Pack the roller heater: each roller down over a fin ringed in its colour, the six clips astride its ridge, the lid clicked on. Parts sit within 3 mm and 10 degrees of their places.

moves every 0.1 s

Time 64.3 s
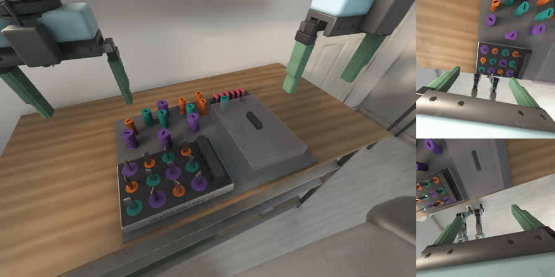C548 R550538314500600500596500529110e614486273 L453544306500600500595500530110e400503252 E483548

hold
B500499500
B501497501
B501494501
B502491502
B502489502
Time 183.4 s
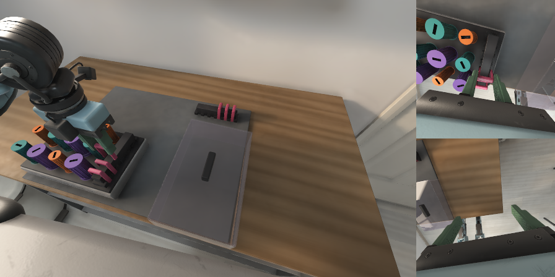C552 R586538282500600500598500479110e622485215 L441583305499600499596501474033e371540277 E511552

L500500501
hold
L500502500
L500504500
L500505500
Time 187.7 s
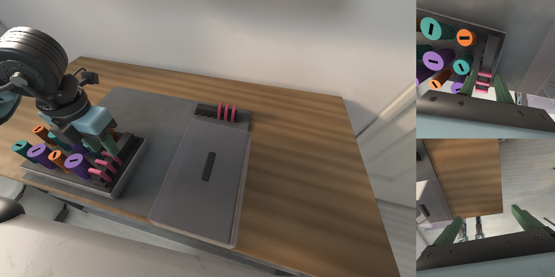C552 R586538282500600500598500479110e622485215 L441584306499600500597501475045e371541277 E511552

L526473520500483500500e526488530
L538485529499477500500
L545498535500473500500
L548504537500471500500
L548504537500470500500
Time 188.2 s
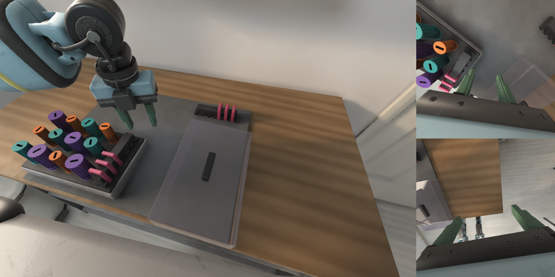C552 R586538282500600500598500479110e622485215 L461579321499600499599501516046e390539296 E511552

L548505536501470500500
L548505537501470500500
L548504537501470500500e552496520
L548505538501470500500
L548504538501470500500
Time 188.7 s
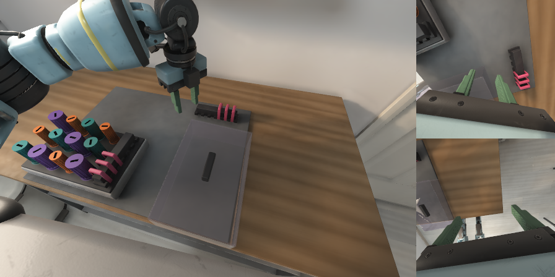C552 R586538282500600500598500479110e622485215 L489582342498600499571502570046e419538308 E511552

L548505537501471500500
L544506535502473500500
L540508532502475500500
L531512525501479499500
L521516518501483499500
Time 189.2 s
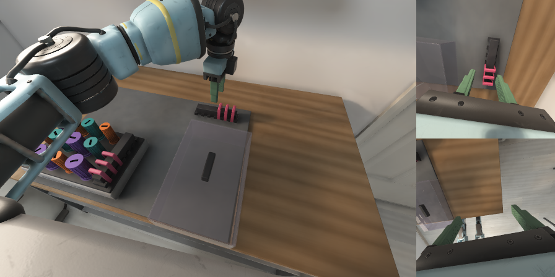C552 R586538282500600500598500479110e622485215 L509586358499600498533502594046e449538310 E511552

L511515511502489500500
hold
hold
hold
hold
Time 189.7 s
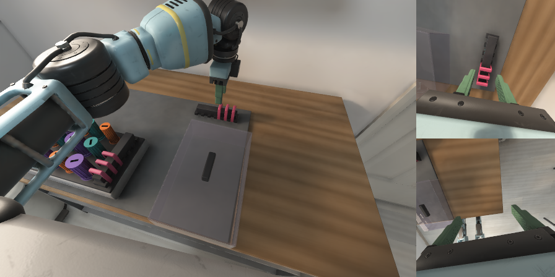C552 R586538282500600500598500479110e622485215 L511589360499600500527500596046e454539309 E511552

hold
L500513501
L501525501499500500500
L501528500
L501522500
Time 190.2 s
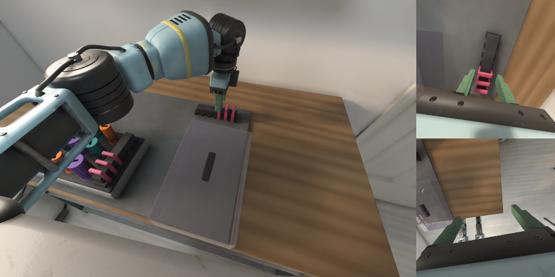C552 R586538282500600500598500479110e622485215 L511598360499600499527501596046e455543309 E511552

L500514500
L500508500500500499460
L500503500500500499460
L500501500500500500460
L500500500500500500490
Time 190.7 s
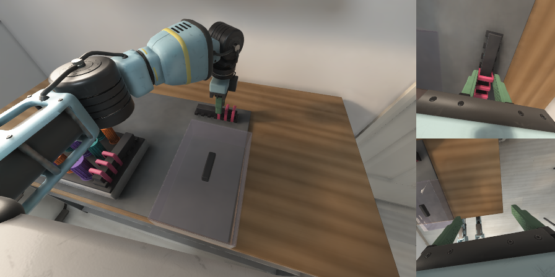C552 R586538282500600500598500479110e622485215 L511601360499600499527501596033e455546309 E511552

L500498500500500500490
L500489500500500500490
L500478500
L500469500
L498463498500501500500
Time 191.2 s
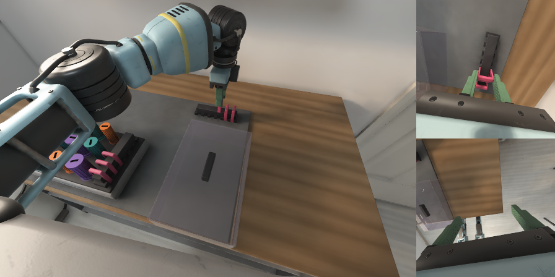C552 R586538282500600500598500479110e622485215 L511591360499600499527501596033e455541309 E511552

L490456493500509500500
L480454486500519500500
L469466478500525500500
L460481472499527501500
L454491468499528501500
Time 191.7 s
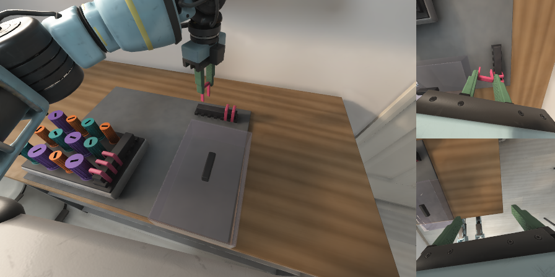C552 R586538282500600500598500479110e622485215 L497574350499600500561500579033e436533310 E511552

L450496465499530500500
L448500463498531500500
L447501463498532501500e439502483
L448500463499532501500e441494478
L448499463499532500500e443494473
